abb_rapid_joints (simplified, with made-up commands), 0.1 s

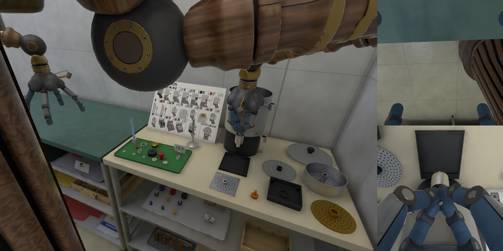R joints 72 102 -105 130 82 -66 14, 549 -345 191, 14 0 -99, 70 70 10, 1, tips 0 -10 179, 11 0 178, 0 11 179, -10 0 179. L joints 102 107 -108 142 -94 65 -9, 354 474 189, 1 0 -100, 68 -74 0, 195, tips 0 110 179, 110 0 179, 0 -110 179, -110 0 179. Torso joints 369. Base. Camera -147 -403 548, 82 34 -46, 39 -92 2
T_ROB_R: MoveAbsJ [71.9,101.6,-105.2,129.6,82.0,-66.5,14.1], v10, fine, tool0;
T_ROB_R: g_MoveTo 1.3;
T_ROB_R: Set_thumb [0.0,-9.8,178.5];
T_ROB_R: Set_index [10.7,-0.1,178.5];
T_ROB_R: Set_middle [-0.1,11.0,178.7];
T_ROB_R: Set_ring [-10.2,-0.5,178.7];
T_ROB_L: MoveAbsJ [102.1,107.0,-108.2,142.1,-94.1,65.2,-9.1], v10, fine, tool0;
T_ROB_L: g_MoveTo 195.4;
T_ROB_L: Set_thumb [0.0,109.8,178.8];
T_ROB_L: Set_index [109.8,0.0,178.8];
T_ROB_L: Set_middle [0.0,-109.8,178.8];
T_ROB_L: Set_ring [-109.8,0.0,178.8];
Set_torso [369.4];
Set_base [0.0,0.0,0.0];

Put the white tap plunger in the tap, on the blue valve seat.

T_ROB_R: g_MoveTo 0.0;
T_ROB_R: Set_thumb [0.0,-10.8,178.5];
T_ROB_R: Set_index [9.7,-0.1,178.5];
T_ROB_R: Set_middle [-0.1,10.0,178.7];
T_ROB_R: Set_ring [-9.3,-0.4,178.7];
Set_base [0.1,0.0,0.0];
